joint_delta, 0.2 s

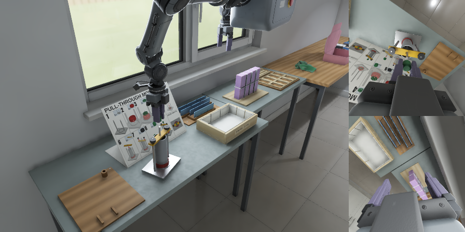R joints 87 54 -101 141 -83 -12 116, 289 -224 388, 0 0 -100, 86 -50 0, 94. L joints 41 100 -91 123 -43 -18 -64, 191 479 260, 0 0 -100, -18 98 0, 23. Torso joints 698. Base. Camera -437 1136 799, 55 -66 -51, -78 -63 -2

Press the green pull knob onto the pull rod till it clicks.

L488481488480524494491487 B500500500
